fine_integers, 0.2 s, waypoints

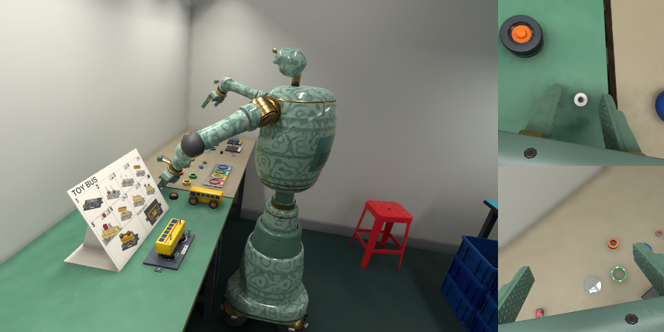R 750 -169 327, 64 3 -77, 4 -100 0, 110. L 468 417 24, 53 17 -83, 32 -95 1, 41. Base. Camera -653 1249 720, 54 -75 -37, -78 -62 12
74957,-16904,32709,-29344,-636,-10695,11000,46762,41671,2403,-28879,-4813,-8768,4135,0,0,0

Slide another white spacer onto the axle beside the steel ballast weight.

74948,-16923,32678,-29342,-637,-10693,11000,47191,41777,1771,-28765,-4757,-8831,935,33,-45,8
